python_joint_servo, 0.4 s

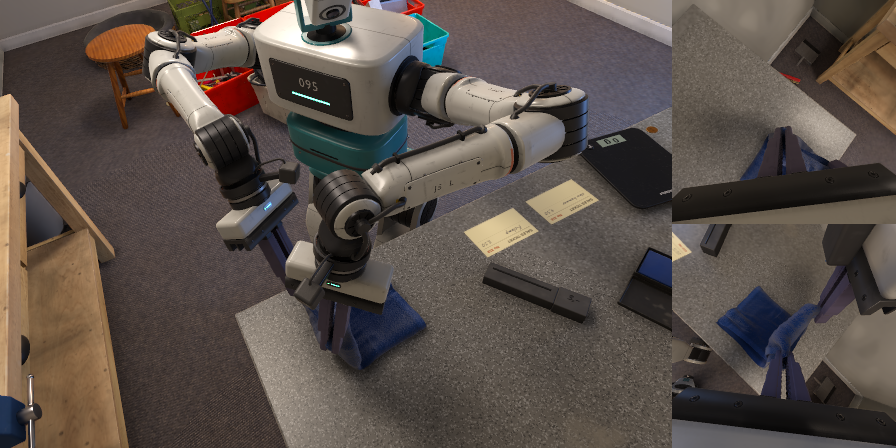R joints 115 -11 -101 59 -58 64 -33, 488 214 128, 12 42 -90, 97 13 20, 7. L joints -50 128 60 88 110 -81 49, 539 321 129, 22 -7 -97, 30 -95 13, 6. Torso joints 356. Camera 743 556 741, -48 -44 -75, -57 81 -11
right.servo_j([2.004, -0.189, -1.769, 1.033, -1.013, 1.114, -0.584])
right.gripper.move(0.007)
left.servo_j([-0.877, 2.242, 1.042, 1.532, 1.923, -1.406, 0.853])
left.gripper.move(0.006)
torso.move(0.356)

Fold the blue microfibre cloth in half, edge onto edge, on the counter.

right.servo_j([2.103, -0.182, -1.878, 1.406, -1.202, 0.785, -0.208])
right.gripper.move(0.005)
left.servo_j([-0.824, 1.935, 0.994, 1.765, 1.889, -1.339, 0.809])
left.gripper.move(0.005)
